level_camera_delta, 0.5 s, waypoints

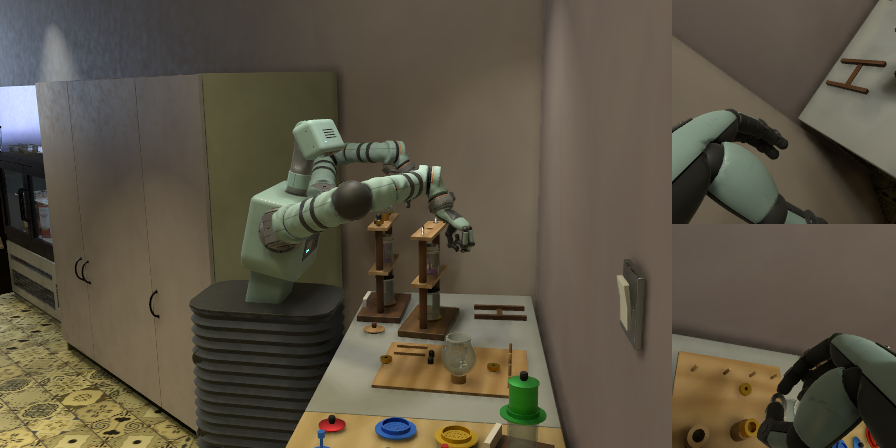R 301 431 1740, 1 100 0, 59 0 -81, 4, tips 15 26 91, 16 48 92, 6 37 56. L 271 414 2343, 0 100 0, -91 0 42, 69, tips 13 1 104, 18 -80 105, 3 -79 105. Base. Camera 697, -1 20 98, 100 3 0

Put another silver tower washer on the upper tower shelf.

R437418615500466500496t500504499i500496498m500500501 L500500500500500500501t500500500i500500500 B500500500
